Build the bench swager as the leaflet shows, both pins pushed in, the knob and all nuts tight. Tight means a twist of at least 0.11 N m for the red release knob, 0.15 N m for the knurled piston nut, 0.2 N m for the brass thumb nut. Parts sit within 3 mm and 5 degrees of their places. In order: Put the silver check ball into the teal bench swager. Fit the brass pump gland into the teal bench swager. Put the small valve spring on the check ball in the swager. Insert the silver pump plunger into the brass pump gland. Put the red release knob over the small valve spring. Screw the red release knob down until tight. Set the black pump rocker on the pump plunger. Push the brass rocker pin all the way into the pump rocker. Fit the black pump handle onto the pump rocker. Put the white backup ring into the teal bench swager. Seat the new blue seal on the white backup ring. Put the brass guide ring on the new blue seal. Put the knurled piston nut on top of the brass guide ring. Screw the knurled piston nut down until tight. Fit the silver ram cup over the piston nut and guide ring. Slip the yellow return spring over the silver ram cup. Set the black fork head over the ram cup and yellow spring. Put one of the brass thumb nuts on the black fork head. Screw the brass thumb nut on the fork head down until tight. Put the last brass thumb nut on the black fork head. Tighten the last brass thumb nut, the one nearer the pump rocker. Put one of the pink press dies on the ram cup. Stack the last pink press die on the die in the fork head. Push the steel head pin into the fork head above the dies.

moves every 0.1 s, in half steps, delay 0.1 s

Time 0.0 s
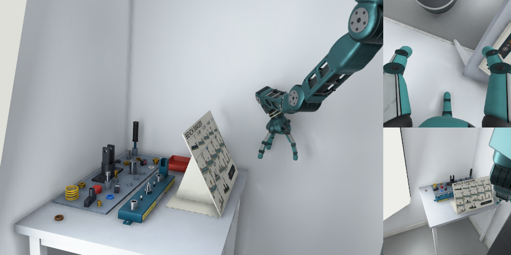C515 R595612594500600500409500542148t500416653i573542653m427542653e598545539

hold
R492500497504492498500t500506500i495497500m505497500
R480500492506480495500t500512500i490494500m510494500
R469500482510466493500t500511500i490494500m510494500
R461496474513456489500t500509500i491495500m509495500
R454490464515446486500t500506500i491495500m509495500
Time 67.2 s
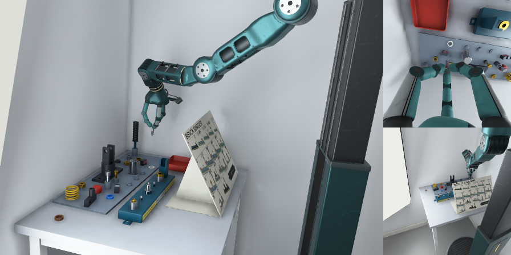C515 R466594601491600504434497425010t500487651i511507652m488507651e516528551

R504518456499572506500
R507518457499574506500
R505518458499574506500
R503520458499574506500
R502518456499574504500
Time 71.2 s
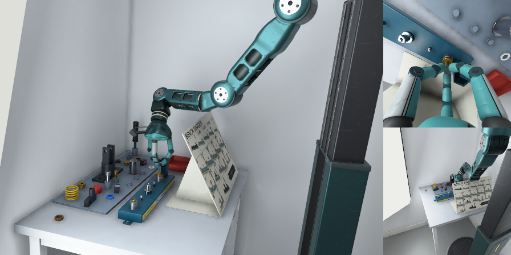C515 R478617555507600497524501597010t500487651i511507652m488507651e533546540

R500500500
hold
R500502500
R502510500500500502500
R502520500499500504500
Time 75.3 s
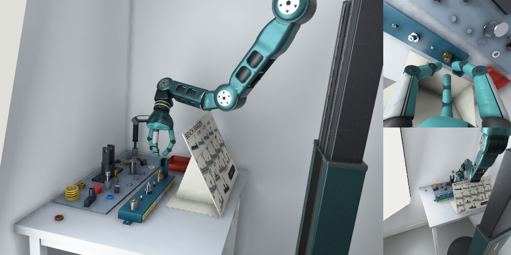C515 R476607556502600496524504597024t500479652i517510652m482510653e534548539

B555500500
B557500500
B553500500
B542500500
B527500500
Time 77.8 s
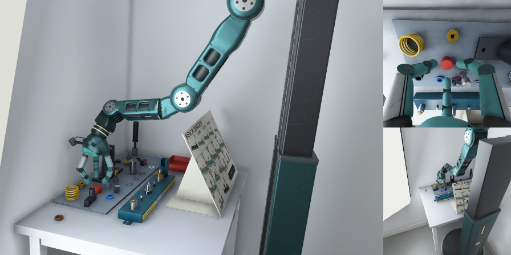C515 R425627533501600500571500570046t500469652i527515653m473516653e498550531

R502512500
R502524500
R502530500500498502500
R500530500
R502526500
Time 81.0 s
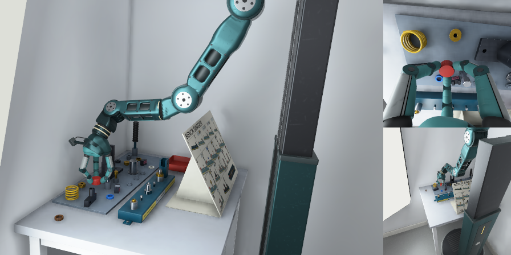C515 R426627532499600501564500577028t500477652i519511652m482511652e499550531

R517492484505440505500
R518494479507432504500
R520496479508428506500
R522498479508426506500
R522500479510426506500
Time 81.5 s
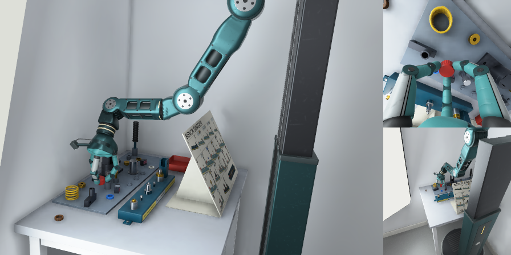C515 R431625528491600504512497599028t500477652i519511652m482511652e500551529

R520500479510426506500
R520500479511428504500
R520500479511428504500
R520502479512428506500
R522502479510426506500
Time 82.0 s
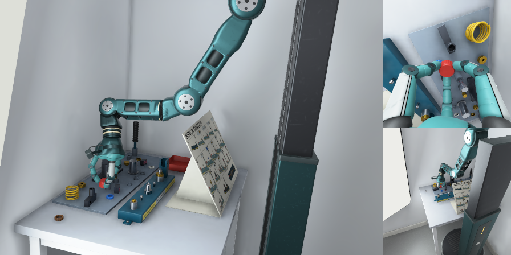C515 R436625522483598506450486585028t500477652i519511652m482511652e500551526

R522502479512426506500
R520502481512426506500
R520502479512428506500
R520500479512428506500
R520500479514428505500
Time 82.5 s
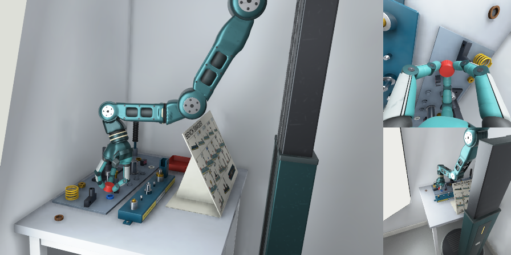C515 R441625517475597501410476535028t500477652i519511652m482511652e504553522

R518500479514426507500m519487489
R520500479514426505500m519487489
R520498479511428504500m519487489
R522496479513428501500m519487489
R522492479514426499500t500516493m519487489
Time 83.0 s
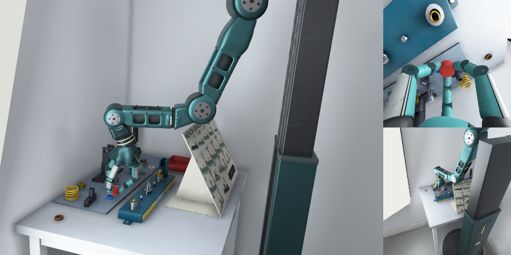C515 R446625511472596494409471470028t500477652i519511652m481511652e510555518

R524490478513426495500m519487489
R526486478515428492500m519487489
R528484477515428492500m519487489
R528484477516428490500m519487489
R528482477516428488500m519487489
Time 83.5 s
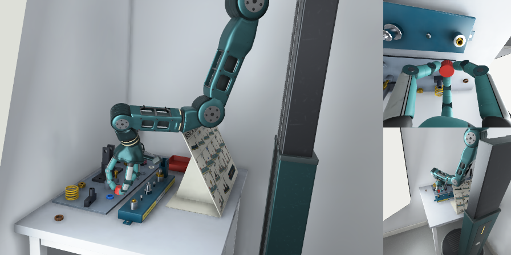C515 R452622505482598491446482418028t500477652i519511652m481511652e516557515

R527482475516428488500m519487489
R527482475514430489500m519487489
R526484478514432489500m519487489
R525490482512438489500i481488489m519487489
R521498485508448490500i481488489m519487489
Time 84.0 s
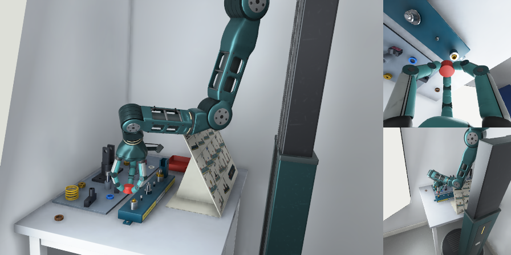C515 R460617500496600498504498400028t500477652i519511652m481511652e521558513

R514508489504464493500i481488489m519487489
R508518492503476495500i482488489m519487489
R505516497m519487489
Rm519487489
Ri482489490m519487489
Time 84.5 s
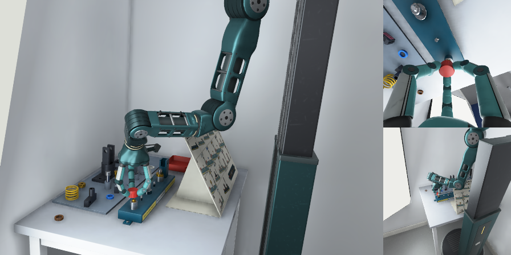C515 R463620498501600501528501404028t500477652i519511652m481511652e524559513

Ri482489490m519487489
R500502500i482489490m519487489
R502508500i482489490m519487489
R504516499i482489490m519486489
R508518498500500502500i482489490m519486489
R508516498t500516492i482489490m519486489
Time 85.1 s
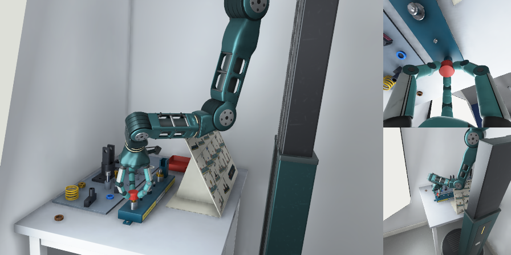C515 R463622498501600501528501404028t500477652i519511652m481511652e524559513

R504510499i482489490m519486489
Ri482489490m519486489
Ri482488490m519486489
Ri482489490m519486489
Rt500512495i486491493m514489492
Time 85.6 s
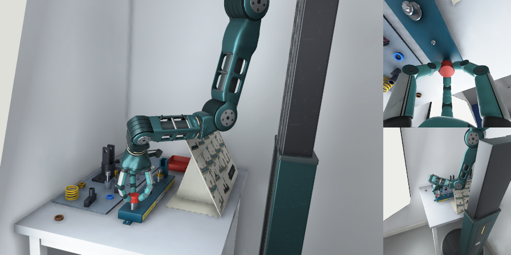C515 R464624497500600501528501404028t500477651i519511652m481511652e525559514

Rt500504499i495497498m505496498
Rt500499500i501500500m499500500
Rt500499500
Rt500498500i501501500m499501500
Rt500498500i502501500m499501500
Rt500494500i506503500m494503500
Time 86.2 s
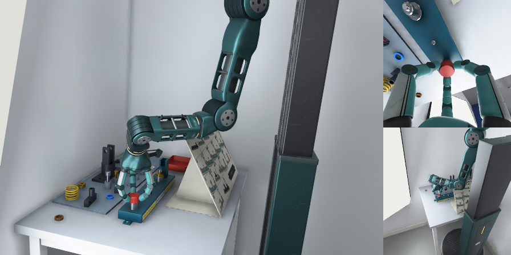C515 R464624497500600501528501404032t500475652i521512652m479512653e525559514

Rt500491500i508505500m491505499
Rt500494500
Rt500497500
Rt500499500i502501500m498501500
hold
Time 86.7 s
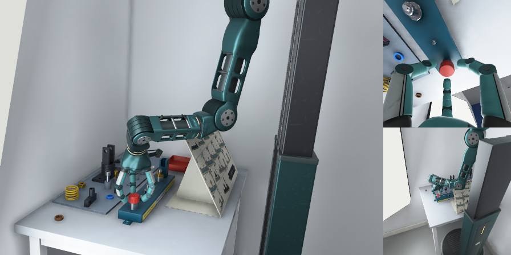C515 R464624497500600501528501404050t500467652i529517652m471517652e525559514

hold
hold
R492498494498502500500
R485496489498504500500
R488496491
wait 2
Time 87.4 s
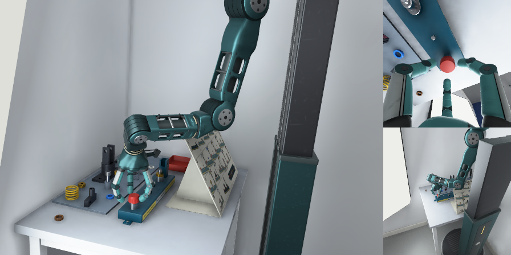C515 R462623496499600500526500403052t500466652i529517652m470517652e523558512

hold
hold
hold
R488500494
R481500488500502498500
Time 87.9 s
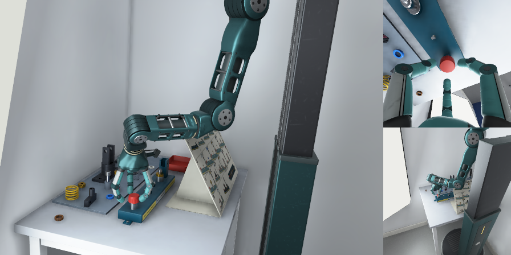C515 R462623496500600500526500403052t500466652i529517652m470517652e523558512

R477500472
R488500466500500500500
R521500475
R556500495
R576500517
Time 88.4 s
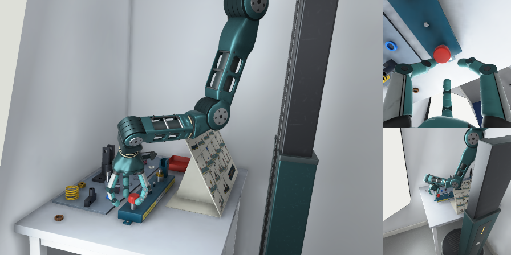C515 R461623490499600500526500403053t500464653i529517652m470517652e519557509

R582504536
R524500542t500514498
R454498540t500508499
R422500493t500502500
R438504445t500499500
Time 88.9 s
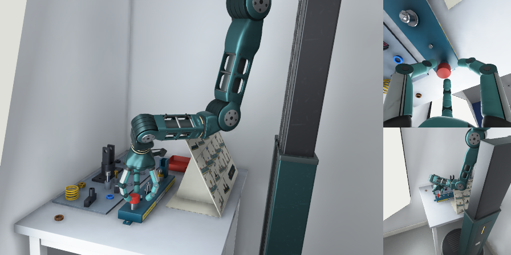C515 R465623498500600500526500403051t500467652i529517652m470517652e527559515

R492502446
R549500482
R580498516
R582500536
R526500543t500515498
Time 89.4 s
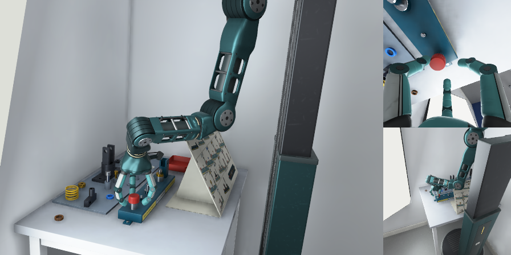C515 R468624492500600501526501404059t500456654i529517652m470517652e525559512

R452500540
R422502493t500502500
R438502445t500499500
R494500446
R549498482
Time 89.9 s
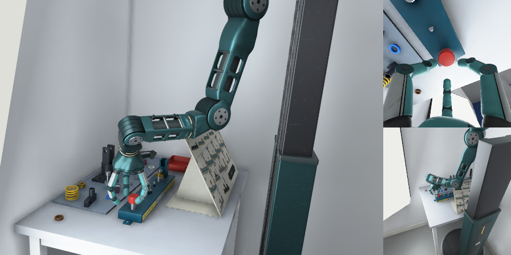C515 R459624491500600500526500403051t500467652i529517652m470517652e520557510

R580498516t500499500
R582502536
R526500543t500514498
R452500540t500508499
R422502491t500502500
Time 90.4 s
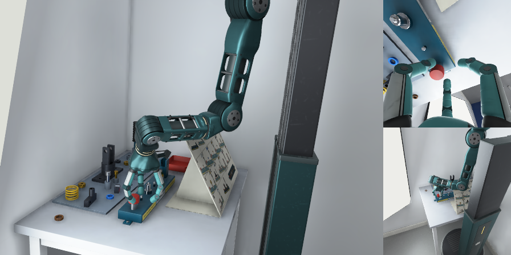C515 R469623497499600500526500403052t500466652i529517652m470517652e529559515

R437504443t500499500
R494500446
R549498482
R580498516
R582502536t500504499
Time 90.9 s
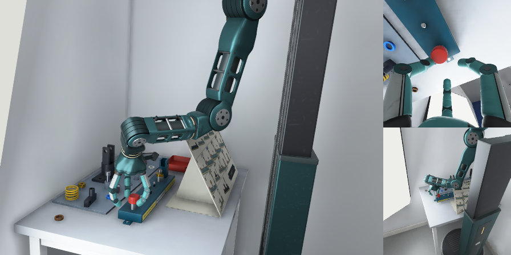C515 R462623490498600500526501404058t500456654i529517652m470517652e521558510

R527500545t500515498
R454500541t500509498
R424502493t500502500
R437504443t500499500
R492500446
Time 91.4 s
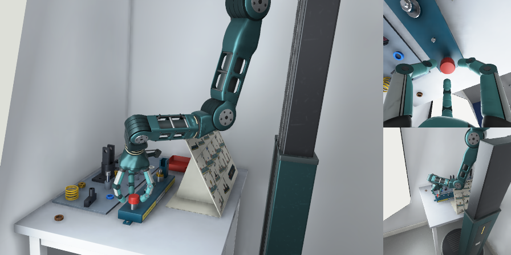C515 R461624495500600500526500403051t500467652i529517652m470517652e523558513

R549498482
R580498516
R590500533
R567500521t500515498
Rt500509499
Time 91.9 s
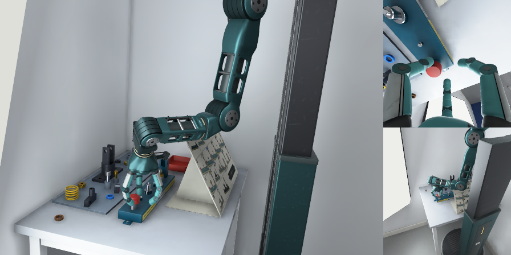C515 R472623494500600500526500404054t500463653i529517652m470517652e528559514

Rt500502500
Rt500499500
hold
hold
R505498503
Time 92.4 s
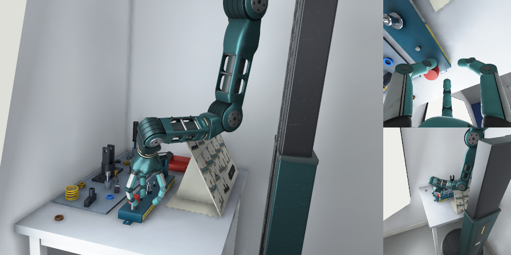C515 R473624493500600500526500403052t500466652i529517652m470517652e530560516

R505498503
hold
hold
hold
hold
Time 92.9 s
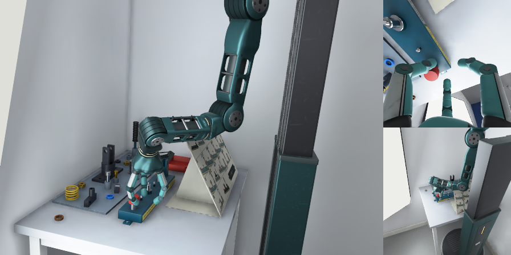C515 R473624494500600500526500403052t500466652i529517652m470517652e531560516

R465500525
R429500537
R419500496
R442502446
R496500446
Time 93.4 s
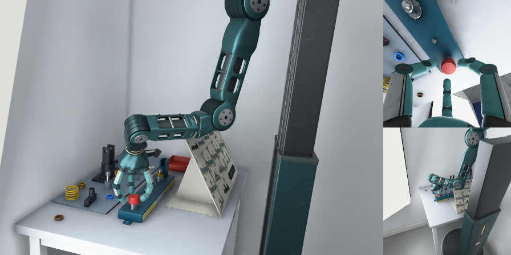C515 R461624495500600500526500403052t500466652i529517652m470517652e524558513

R547500481
R575500513
R582502534
R524500542t500514498
R452500542
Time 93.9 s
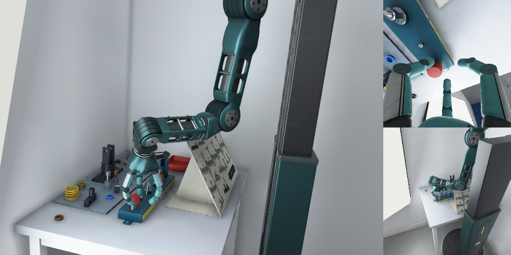C515 R471624495500600500526500403053t500464653i529517652m470517652e528559515

R422502493t500501500
R438502445
R494500446
R549498482t500499500
R580498516
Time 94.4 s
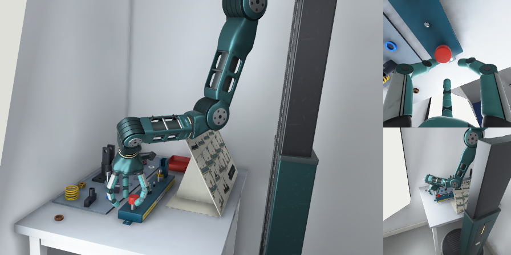C515 R461624490500600500526500403052t500465653i529517652m470517652e520557509

R584502536
R524500542t500514498
R452500540
R420502492t500501500
R438504445
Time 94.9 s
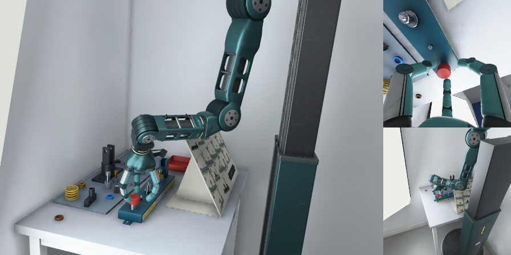C515 R465624498500600500526500403051t500467652i529517652m470517652e527559515

R494500446
R551498482t500499500
R580498516
R582502536
R522500542t500514498
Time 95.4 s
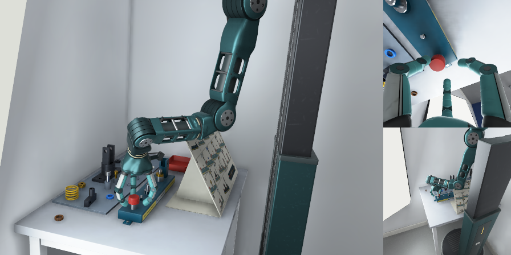C515 R468624493500600501526501404058t500457654i529517652m470517652e525559512

R452500540t500507499
R422502493t500501500
R438502445
R494500446
R549498482
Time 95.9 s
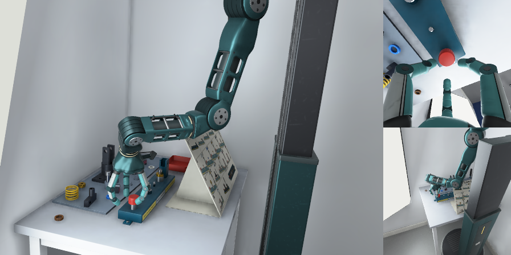C515 R459624491500600500526500403052t500466652i529517652m470517652e520557510

R580498516
R582502536
R524500542t500514497
R452500540
R422502493t500501500
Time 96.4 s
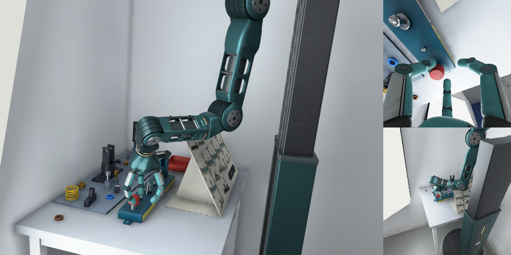C515 R469624497499600500526500403052t500466652i529517652m470517652e529559515

R438504445
R494500446
R549498482
R580498516
R590502533
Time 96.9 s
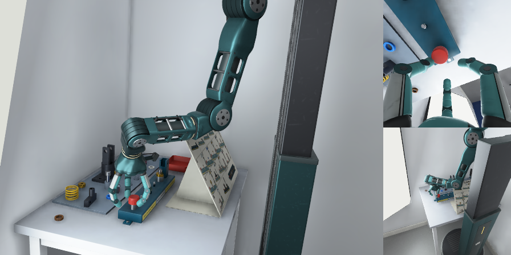C515 R463624490498600500526501404059t500456654i529517652m470517652e522558510

R562500518t500514498
hold
Rt500501500
Rt500499500
hold
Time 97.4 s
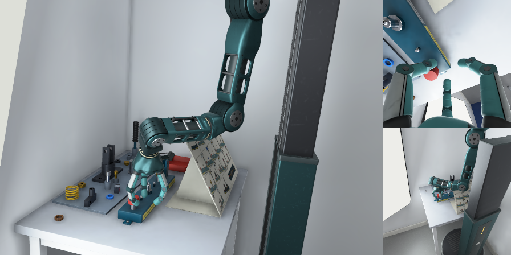C515 R473624493500600500526500403051t500467652i529517652m470517652e531560516

hold
R467498526
R431500537
R419500496
R440502444
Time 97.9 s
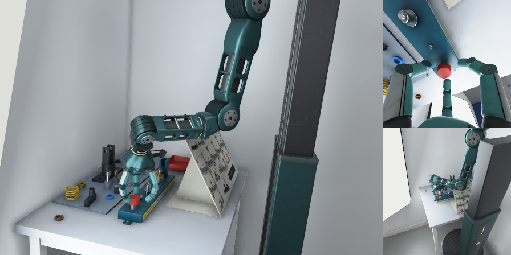C515 R465624498500600500526500403052t500466652i529517652m470517652e527559515

R494500446
R549500480
R577498515
R582502536
R525500544t500515498
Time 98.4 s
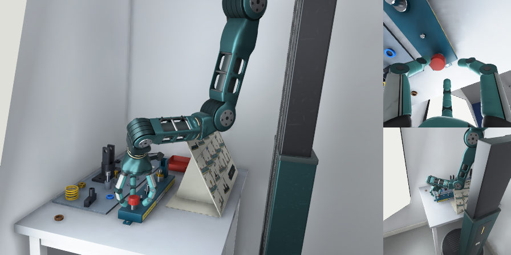C515 R468624493500600501526501404059t500456654i529517652m470517652e525559512

R454500541
R422502493t500501500
R437504443
R491500445
R549498482t500499500
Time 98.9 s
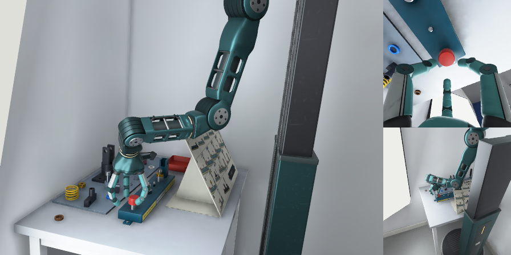C515 R459625491500600500526500403052t500467653i529517652m470517652e520557510

R580498516
R585502538
R544504556t500512498
R461496542t500510498
R426500493t500502499
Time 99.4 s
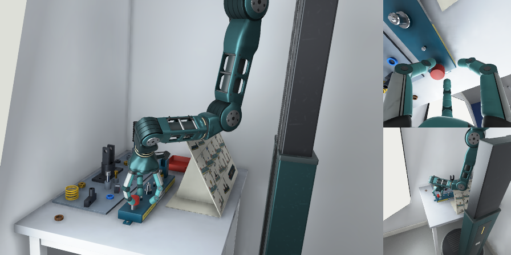C515 R469624497499600500526500404052t500466653i529517652m470517652e529559515

R437504443t500499500
R489502445
R547500483
R580498516
R585500538
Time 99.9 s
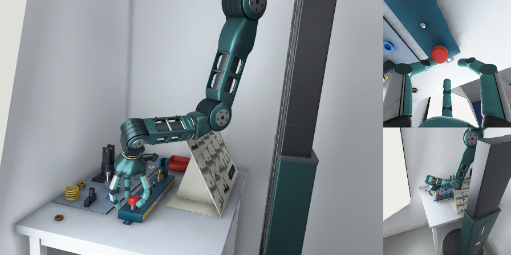C515 R461624489497600499527500404056t500461654i529517652m470517652e522558510

R551506560t500508498
R476502549t500513498
R436498497t500503499
R444502443
R491504445t500498500
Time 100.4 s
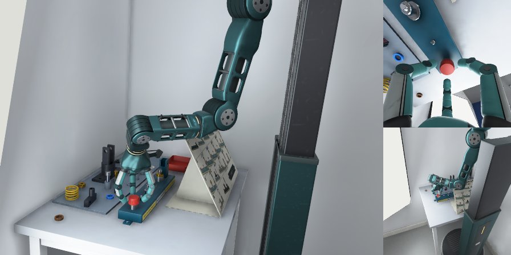C515 R462624495500600500526500403051t500467652i529517652m470517652e524558513

R543502482t500499501
R576500517
R585502538
R553506561t500508498
R480498548t500513497
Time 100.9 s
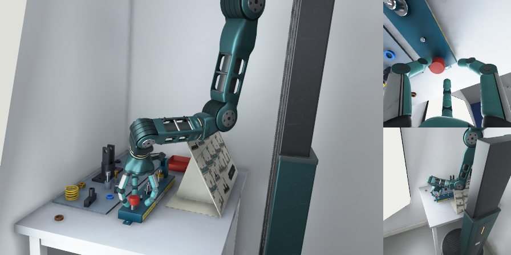C515 R469625494500600500528500404055t500461654i529517652m470517652e527559514

R436498497t500503499
R440504444t500499500
R489504443
R543502480
R576498517
